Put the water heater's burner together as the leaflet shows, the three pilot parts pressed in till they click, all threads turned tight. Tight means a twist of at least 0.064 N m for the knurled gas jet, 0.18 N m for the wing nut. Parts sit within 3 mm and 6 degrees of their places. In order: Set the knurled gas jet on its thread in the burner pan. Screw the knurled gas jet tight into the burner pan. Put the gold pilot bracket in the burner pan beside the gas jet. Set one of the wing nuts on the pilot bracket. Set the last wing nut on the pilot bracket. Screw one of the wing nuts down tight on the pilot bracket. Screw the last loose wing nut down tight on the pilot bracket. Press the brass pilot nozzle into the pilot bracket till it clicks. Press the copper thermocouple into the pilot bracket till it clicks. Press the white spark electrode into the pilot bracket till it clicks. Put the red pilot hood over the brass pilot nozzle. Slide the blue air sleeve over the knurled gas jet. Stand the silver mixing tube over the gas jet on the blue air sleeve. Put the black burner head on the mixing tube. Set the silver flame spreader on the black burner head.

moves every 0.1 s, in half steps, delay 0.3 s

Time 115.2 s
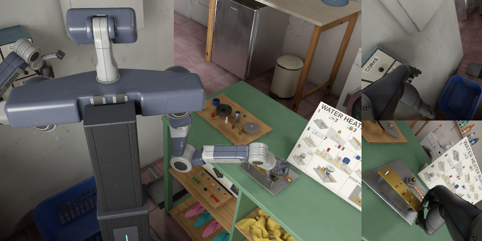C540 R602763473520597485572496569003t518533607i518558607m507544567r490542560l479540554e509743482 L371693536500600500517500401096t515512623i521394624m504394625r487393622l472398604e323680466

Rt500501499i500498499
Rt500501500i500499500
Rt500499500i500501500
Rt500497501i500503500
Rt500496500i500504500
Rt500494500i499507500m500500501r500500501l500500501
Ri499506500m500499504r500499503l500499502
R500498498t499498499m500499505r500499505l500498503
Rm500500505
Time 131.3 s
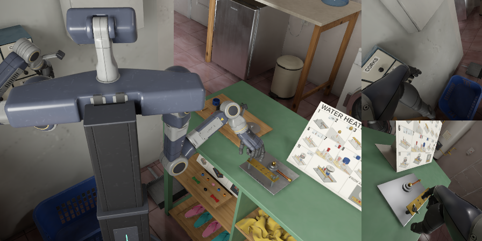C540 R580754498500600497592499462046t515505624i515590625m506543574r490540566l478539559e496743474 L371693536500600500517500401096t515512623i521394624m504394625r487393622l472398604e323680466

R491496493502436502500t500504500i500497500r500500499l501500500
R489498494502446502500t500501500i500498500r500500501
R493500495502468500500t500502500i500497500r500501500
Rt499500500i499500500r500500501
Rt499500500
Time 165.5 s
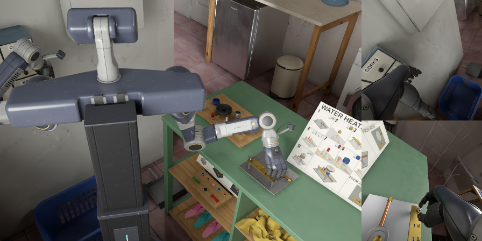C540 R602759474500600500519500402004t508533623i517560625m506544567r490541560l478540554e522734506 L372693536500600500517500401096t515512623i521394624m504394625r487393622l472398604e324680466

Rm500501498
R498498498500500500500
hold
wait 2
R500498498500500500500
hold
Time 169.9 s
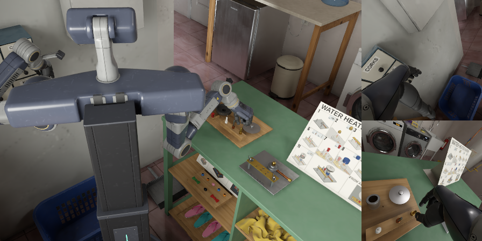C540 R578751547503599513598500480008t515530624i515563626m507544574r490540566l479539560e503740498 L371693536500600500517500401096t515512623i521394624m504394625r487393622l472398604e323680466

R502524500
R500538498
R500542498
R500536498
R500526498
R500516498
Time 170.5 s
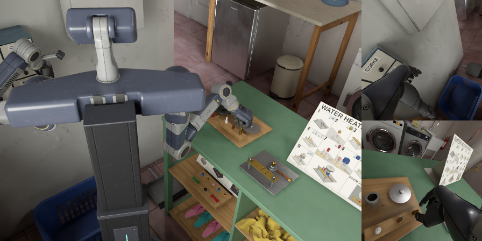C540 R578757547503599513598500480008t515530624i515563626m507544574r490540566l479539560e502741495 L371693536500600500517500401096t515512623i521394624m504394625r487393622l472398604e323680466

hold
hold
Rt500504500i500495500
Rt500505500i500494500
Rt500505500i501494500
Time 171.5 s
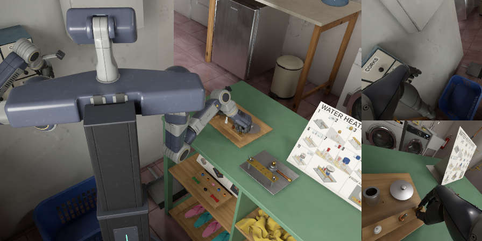C540 R578762547503599513598500480000t515536625i516556627m507544574r490540566l479539560e501742493 L371693536500600500517500401096t515512623i521394624m504394625r487393622l472398604e323680466

Ri501494497l501500497
Rt501508498i501493498m500500497r500500497
Rm500500497r500500497l501501498
Rm500500497l500500498
Rm500500497r500500497l500500498
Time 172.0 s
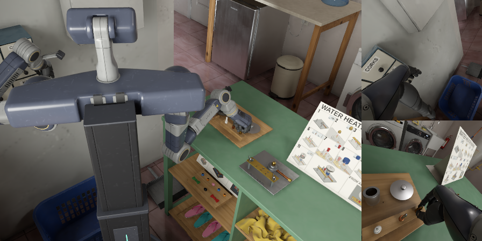C540 R578762548503599513598500480000t515536624i516555625m507544571r490540563l479539557e501742493 L371693536500600500517500401096t515512623i521394624m504394625r487393622l472398604e323680466

R502498498m500500497r500500497l500500498
R502490498
R502478498m500500497r499501498l500501498
R501462496
R504452487500498500500
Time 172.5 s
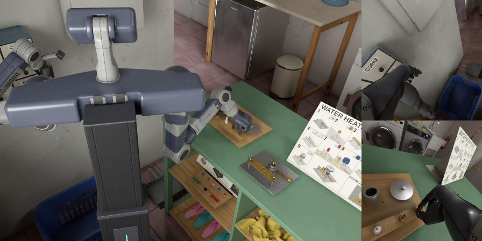C540 R578762547503599513598500480000t515537624i516555626m507544567r491540559l479540554e501742493 L371693536500600500517500401096t515512623i521394624m504394625r487393622l472398604e323680466

R510452462500496500500r500502499l500501499
R517458434500492500500
R522468413500488500500
R525478405500484502500
R526486400500480502500
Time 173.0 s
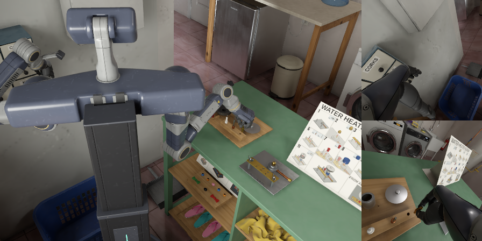C540 R580751542503599513598500482000t515536624i516555626m507544565r490541558l478541552e502741495 L371693536500600500517500401096t515512623i521394624m504394625r487393622l472398604e323680466

R526492400500478500500
R526496400500478498500
R526500400500480498500
R524504403500482500500
R524506411500484500500
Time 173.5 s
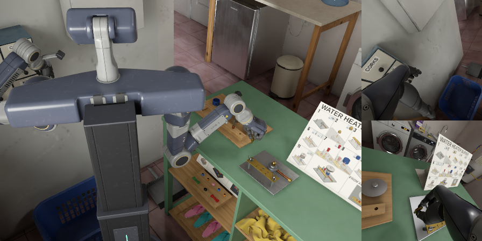C540 R587747513500599513600500502000t515536624i516555626m507544565r490542557l478542552e502743487 L371693536500600500517500401096t515512623i521394624m504394625r487393622l472398604e323680466

R520506424500488500500
R516508438500492500500
R513510457
R507510470
R503506483
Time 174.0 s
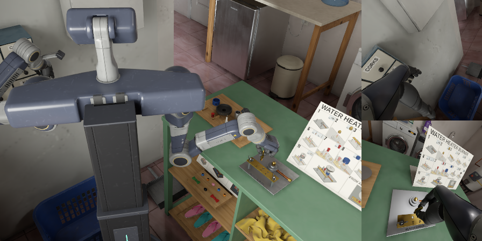C540 R593748491498599513599500515000t515536624i516555626m507544565r490542557l478542552e507742489 L372693536500600500517500401096t515512623i521394624m504394625r487393622l472398604e324680466

hold
hold
hold
R500502498
R500506498502500498500
R499510496501500496500
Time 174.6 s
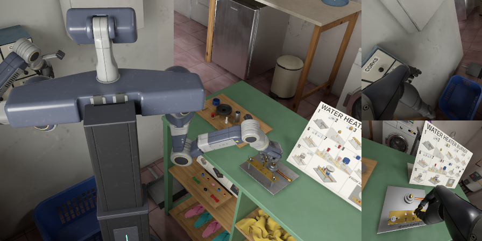C540 R594750488498599513599500515000t515536624i516555626m507544565r490542557l478542552e508742489 L371693536500600500517500401096t515512623i521394624m504394625r487393622l472398604e323680466

R497510496
R500510498
R502510498
R502510498
R500510498502500500500
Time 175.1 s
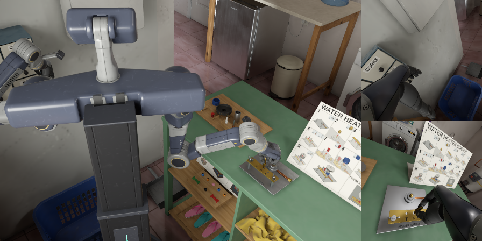C540 R594752488500599514599498515000t515536624i516555626m507544565r490542557l478542552e505743486 L371693536500600500517500401096t515512623i521394624m504394625r487393622l472398604e323680466

R500512498
R500512498
R500514498
R500516498
R502512500
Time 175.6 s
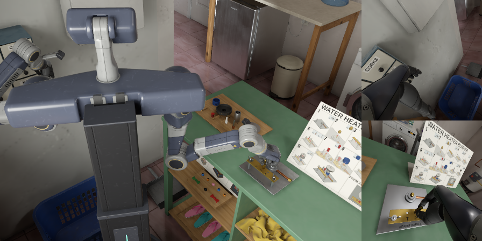C540 R594755488501599514599497515000t515537624i516555626m507544565r490542557l478542552e502743484 L371693536500600500517500401096t515512623i521394624m504394625r487393622l472398604e324680466

R502510500
hold
R500508498
hold
hold
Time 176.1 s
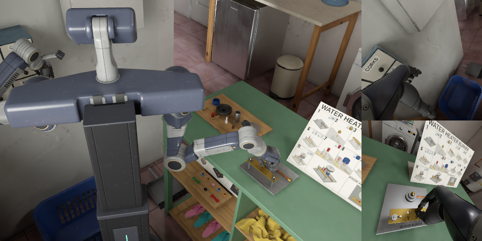C540 R594756488501599514599497515000t515537624i516555626m507544565r490542557l478542552e501743483 L371693536500600500517500401096t515512623i521394624m504394625r487393622l472398604e324680466

R500512498
R500516498
R502520498
R502524498
R502524498
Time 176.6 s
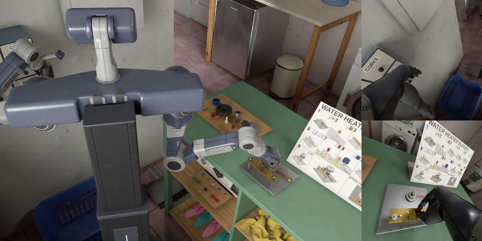C540 R594757488501599515599497515000t515537624i516555626m507544565r490542557l478542552e501743483 L371693536500600500517500401096t515512623i521394624m504394625r487393622l472398604e324680466

R500524498
R500526500
R500528500
hold
hold
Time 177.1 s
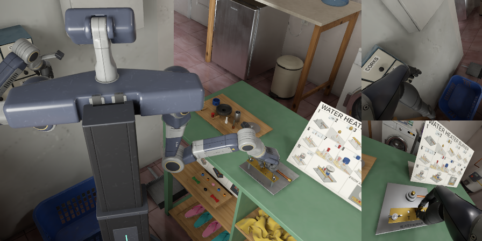C540 R594758487502599515599496515000t515537624i516555626m507544565r490542557l478542552e500743481 L371693536500600500517500401096t515512623i521394624m504394625r487393622l472398604e324680466

R502520498
R502512498
R500506500
R500502498
R500500498
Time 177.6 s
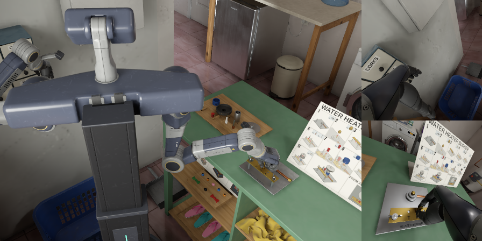C540 R594758487501599515599496515000t515537624i516555626m507544565r490542557l478542552e500743482 L371693536500600500517500401096t515512623i521394624m504394625r487393622l472398604e323680466

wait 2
Rt500504499i500496499
Rt500499500i500499500
Rt500498500i500501500
Rt500497500i500503500
Rt500496500i499504500
Rt500494500i499507499m500500502r500500502l500500501
Rt500497500i499507499l501498503
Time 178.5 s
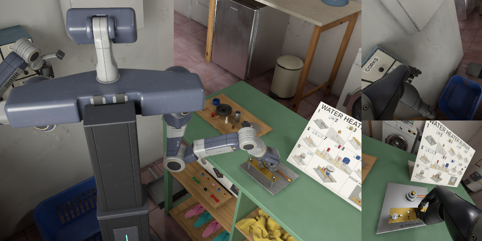C540 R594757487500599514599497515000t515535624i516556626m507544565r490542557l478542552e501743483 L371693536500600500517500401096t515512623i521394624m504394625r487393622l472398604e323680466

Rm500499507r500498506l500499503
Ri500502500l501498505
Rm499500505r500499505l500499504
R502492498i500499500m499500502r500500502l501499504
R502476498m500500502r500500502l500500502
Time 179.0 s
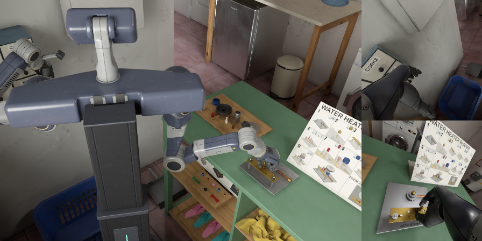C540 R593758487500599514599498515008t515530624i515564625m507543569r490541561l478540555e501743482 L371693536500600500517500401096t515512623i521394624m504394625r487393622l472398604e323680466

R499460506i500499500m500500502
R495446519
R487448543500496500500
R476464573498492500500
R469480592498488502500
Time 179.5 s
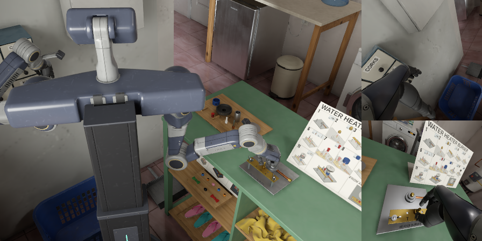C540 R593751489500599514599497515008t515531624i515564625m506543574r490540565l479539559e505743487 L371693536500600500517500401096t515512623i521394624m504394625r487393622l472398604e323680466

R468490599500484502500
R468494601500482502500
R468498601500482502500
R470502600500480502500
R470504600500480502500
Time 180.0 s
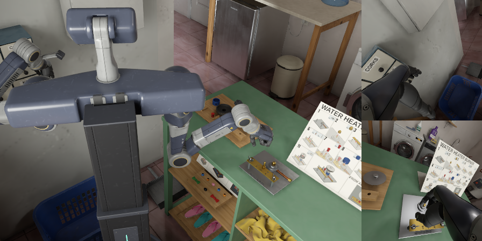C540 R587744508499599513597498524008t515531624i515564625m506543574r490540566l479539559e504743487 L371693536500600500517500401096t515512623i521394624m504394625r487393622l472398604e323680466

R468506601500482500500
R468508599500482500500
R471508592500486500500
R475510581500490500500
R480512564500494502500
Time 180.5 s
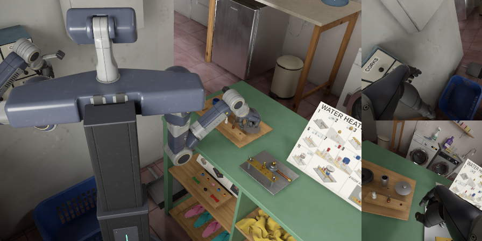C540 R578745536495599512591500540008t515531624i515564625m506543574r490540566l479539559e504742490 L371693536500600500517500401096t515512623i521394624m504394625r487393622l472398604e323680466

R487512543
R491508522
R497504507
hold
hold
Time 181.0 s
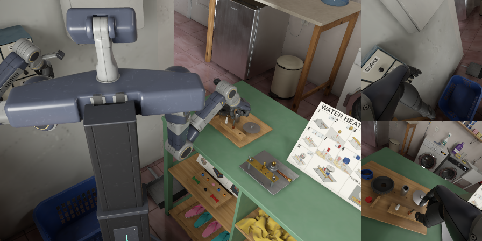C540 R571748557493599511588501548008t515531624i515564625m506543574r490540566l479539559e504741496 L371693536500600500517500401096t515512623i521394624m504394625r487393622l472398604e323680466

R502520498
R504542497
R504552497
R502550498
R500540498
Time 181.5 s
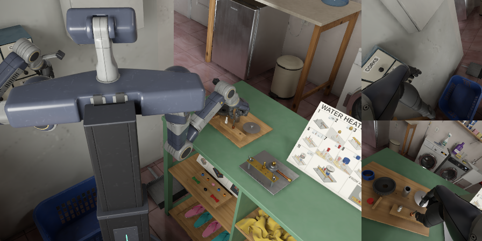C540 R571751558493599511588501548008t515531624i515564625m506543574r490540566l479539559e503742493 L371693536500600500517500401096t515512623i521394624m504394625r487393622l472398604e323680466

R500526498
R500512498
R502504498
hold
Rt500504500i500497500
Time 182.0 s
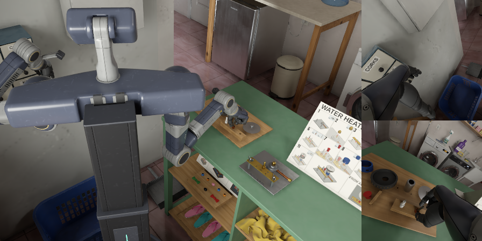C540 R571762558493599511588501548008t515531624i515564625m506543574r490540566l479539559e502742489 L371693536500600500517500401096t515512623i521394624m504394625r487393622l472398604e323680466

Rt500505500i500496500
hold
Rt500504500i500496500
Rt500504500i500496500
Rt500504500i501496500
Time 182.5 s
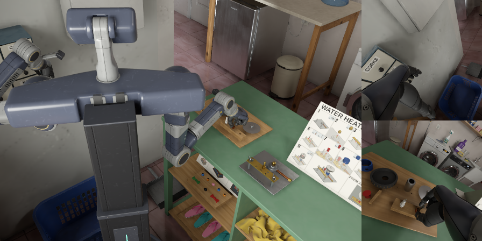C540 R571762558493599511588501548003t515534624i516561625m506543574r490540566l479539559e501743488 L371693536500600500517500401096t515512623i521394624m504394625r487393622l472398604e323680466

Rt500504500i501496500
Rt500499500i501496500
Rt500501500i500498500
Rt500506498i500496498m500500499r500500499
Rt501510497i501494497m500500497r500500497l501500497
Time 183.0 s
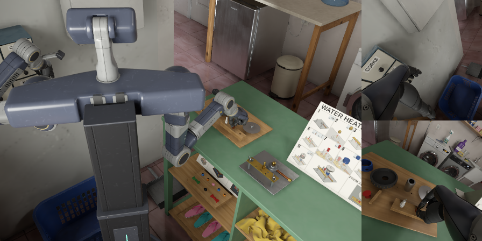C540 R571762558493599511588500548000t515538625i516557626m506543574r490540566l479539559e501743488 L371693536500600500517500401096t515512623i521394624m504394625r487393622l472398604e323680466

Rt501509497
Ri501493498m500500497r500500497
Rm500500497r500500497l500500498
Rt501506498i501494498m500500497l500500498
R500498498t500504499i500496499m500500497r500501498l500501498
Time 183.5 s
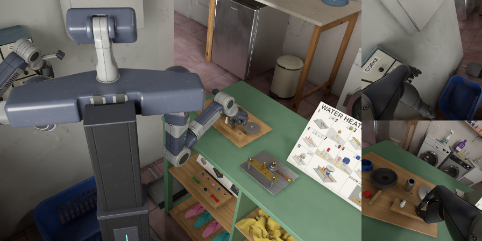C540 R571762558493599511588501548000t515540624i517556625m506543571r490540563l479539557e501743488 L371693536500600500517500401096t515512623i521394624m504394625r487393622l472398604e323680466

R500488498
R502476498
R503460493i501496499
R505450481
R512450453
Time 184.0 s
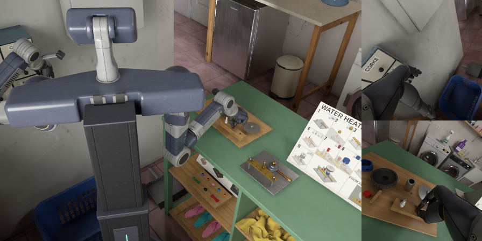C540 R571761558493599511588500548000t515539624i516556626m506544568r490541560l479540554e502742490 L371693536500600500517500401096t515512623i521394624m504394625r487393622l472398604e323680466

R522458425
R527468406500502500500
R529478398500504500500
R529486396500506500500
R529492396500506500500
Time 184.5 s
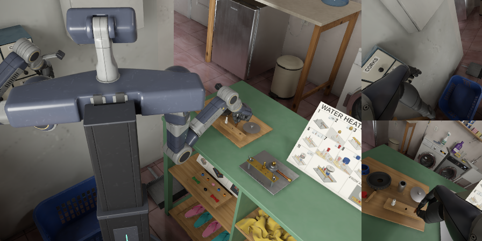C540 R575749546494599511588500548000t515539624i516556626m506544567r490541560l479540554e503742490 L371693536500600500517500401096t515512623i521394624m504394625r487393622l472398604e323680466

R531498395500506500500
R531502395
R529504398500504500500
R527506404500504500500
R523508417498504500500t501505499i500495498
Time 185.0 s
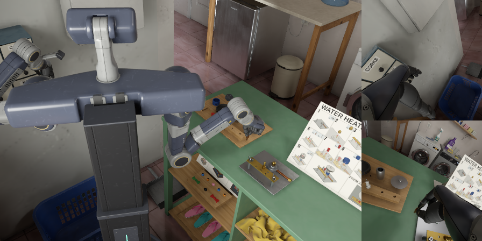C540 R583746518495599512590500543000t515539624i516556626m506544567r490541560l479540554e504743487 L371693536500600500517500401096t515512623i521394624m504394625r487393622l472398604e323680466

R519510434t502506498i501494498
R514512453t502507498i501493498m500501499r499501499
R509510468t501505499i501496499
R505506483m500501500
Rm500500501r500500501
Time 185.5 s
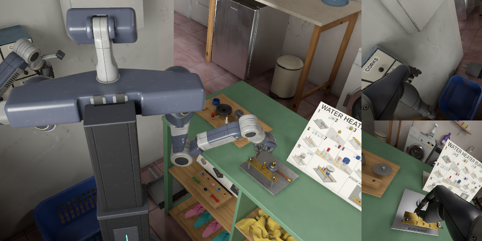C540 R589748496495599512591500541000t515539624i516555625m506544567r490541560l479540554e509742489 L371693536500600500517500401096t515512623i521394624m504394625r487393622l472398604e323680466

hold
hold
R499502496502500500500
R499506494504500499500
R499510494506500497500
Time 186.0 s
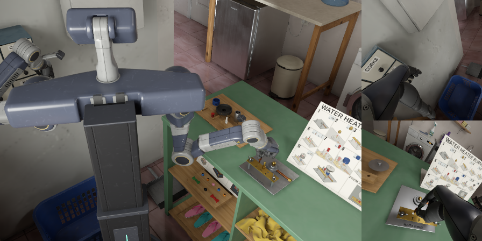C540 R590750493495599511591500541000t516539625i517556626m506544568r490541560l479540554e509742489 L371693536500600500517500401096t515512623i521394624m504394625r487393622l472398604e323680466

R499510494
R499510496502500500500
R502510498
R502510498
R500510498
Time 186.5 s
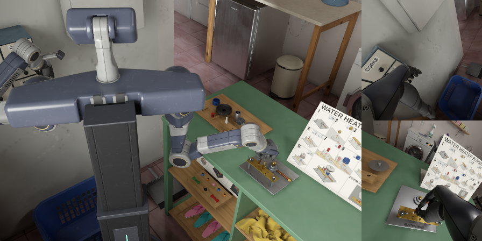C540 R590752492496599514591497541000t516539625i517556626m506544568r490541560l479540554e506743487 L371693536500600500517500401096t515512623i521394624m504394625r487393622l472398604e323680466

R500510498
R500510498
R500512498
R502512498
R502510498
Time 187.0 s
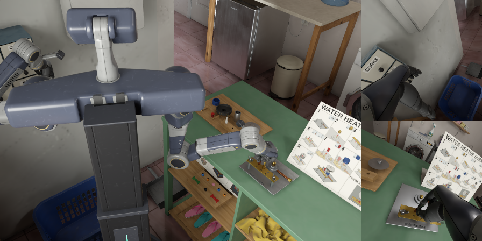C540 R590755492496599514591498541000t516539625i517556626m506544568r490541560l479540554e504743485 L371693536500600500517500401096t515512623i521394624m504394625r487393622l472398604e323680466

R502506498
R502504498
hold
R500502498
hold
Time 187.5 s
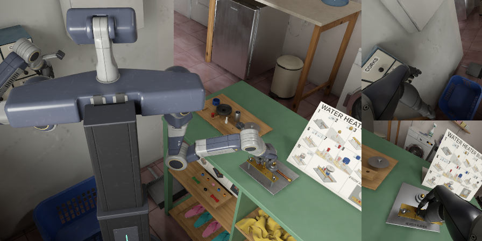C540 R590757492496599515591498541000t516539625i517556626m506544568r490541560l479540554e503743484 L371693536500600500517500401096t515512623i521394624m504394625r487393622l472398604e323680466

hold
R502506498t500506498i500494498
R502512498t500508497i501492497m500500499r500500499
R500514498m500500498r500501498l500501499
R500518498
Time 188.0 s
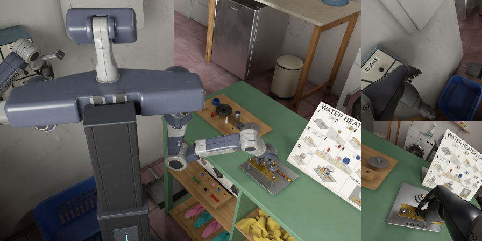C540 R590757492496599515591497541000t516539625i516555626m506544568r490541560l479540554e503743484 L371693536500600500517500401096t515512623i521394624m504394625r487393622l472398604e324680466

R502522498m500500498r500501498l500501499
R502524498i501492498l500500499
R502526498
R502528498
hold
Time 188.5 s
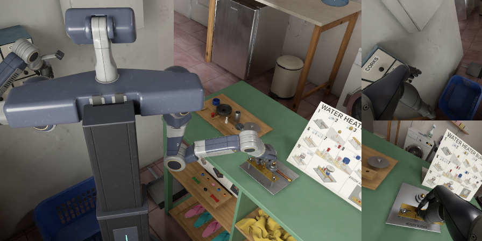C540 R590758492498599515591496540000t516540624i516555625m506545565r490542558l478541553e502743483 L371693536500600500517500401096t515512623i521394624m504394625r487393622l472398604e324680466

hold
R500520498
R500512498
R500506498
R500502498
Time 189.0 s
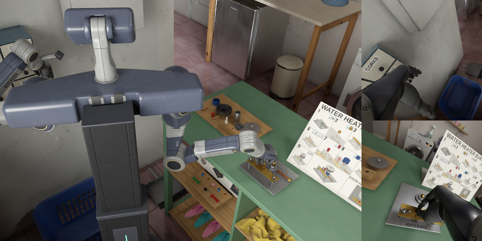C540 R590758492498599515591496540000t515539624i516555626m506544565r490542558l478541552e502743483 L371693536500600500517500401096t515512623i521394624m504394625r487393622l472398604e323680466

R500502498
hold
hold
Rt501504499i501496499
R500502498t500499500i500499500
Rt500498500i500501500
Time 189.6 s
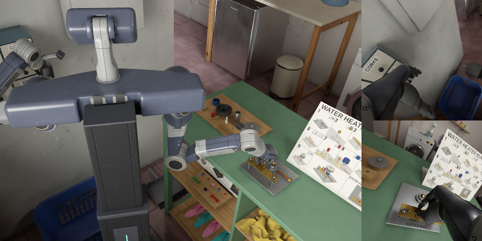C540 R590757492496599515591497541000t515539624i516555626m506544565r490542558l478541552e503743484 L371693536500600500517500401096t515512623i521394624m504394625r487393622l472398604e323680466

Rt500497500i500503500
Rt500496500i499504500
Rt500492500i499508499m500500502r500500502l500500502
R502500498t500494500i499508499m500501504r500500503l500500503
R502500498i499507499m500501504r500500504l500500503
Ri500502500m500499506r500498505l501498504
hold
R502492498i500498501m500499504r500498503l501499503
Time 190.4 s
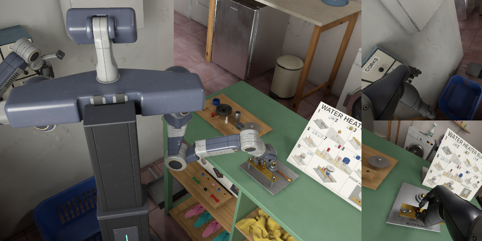C540 R590757492496599514591498541008t515531624i515563625m506545568r490542560l478541555e503743484 L371693536500600500517500401096t515512623i521394624m504394625r487393622l472398604e323680466

R502478498r500500502
R500458500m500500502r500500502
R498440502l500500501
R492440526
R480456560
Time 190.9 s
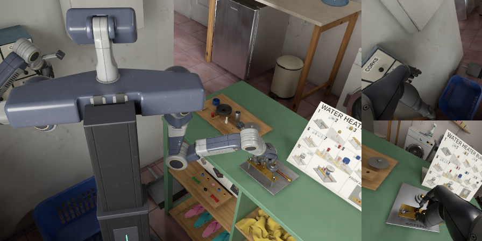C540 R590755492496599515591497541008t515530624i515564626m507544573r490540565l479539559e504743485 L371693536500600500517500401096t515512623i521394624m504394625r487393622l472398604e323680466

R470474586500498500500
R465486595498496500500
R466494597498496502500
R468500599500496502500
R470502598500496500500
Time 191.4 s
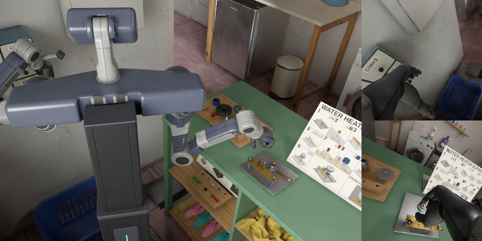C540 R585742507496599514591497541008t515530624i515563626m507543574r490540566l479539560e506742489 L372693536500600500517500401096t515512623i521394624m504394625r487393622l472398604e323680466

R468504597500496500500
R466504597500496500500
R466506597500496502500
R468510597500496502500
R468512597500496500500
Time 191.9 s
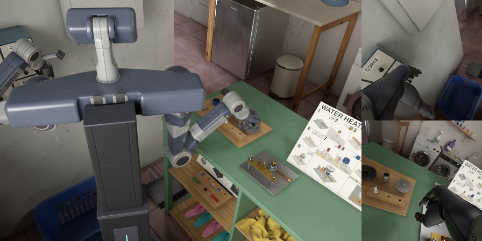C540 R575743534495599513589499545008t515530624i515563626m507543574r490540566l479539560e503742489 L371693536500600500517500401096t515512623i521394624m504394625r487393622l472398604e323680466

R471512590500496500500
R474514577
R479514558500498500500
R486516537
R493512519
